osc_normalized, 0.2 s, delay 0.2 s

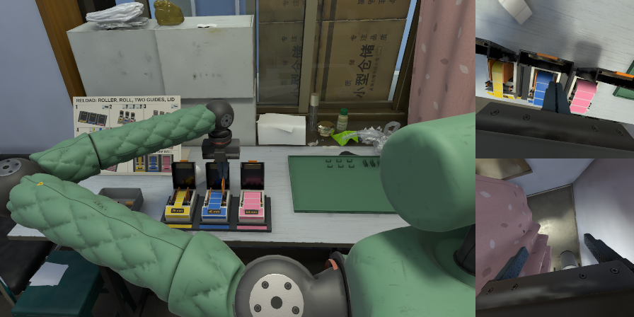R 755 -519 277, 0 0 -100, 0 -100 0, 110. L 593 386 122, 1 0 -100, 0 -100 0, 2. Base. Camera -219 263 726, 83 8 -56, 6 -100 -4

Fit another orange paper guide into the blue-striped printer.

[0.000, 0.000, 0.000, 0.000, 0.000, 0.000, -1.00, 0.001, 0.002, -0.046, 0.000, 0.000, 0.000, 1.00, 0.000, 0.000, 0.000]
